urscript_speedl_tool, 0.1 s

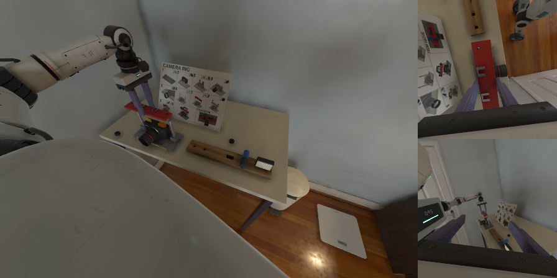R 354 167 106, -77 7 63, 61 34 71, 128. L -275 371 516, 1 100 -1, -43 0 -90, 50. Base. Head 38 48. Camera 1362, 0 74 67, 100 0 0

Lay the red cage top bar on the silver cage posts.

speedl(in_tool([0.000, 0.000, 0.000, 0.00, 0.00, 0.00]), a=5) # right
rq_move(0) # right
speedl(in_tool([0.002, -0.022, 0.016, 0.00, 0.00, 0.00]), a=5) # left
rq_move(176) # left
set_base([0.000, 0.000, 0.00])
set_head([0.00, 0.00])
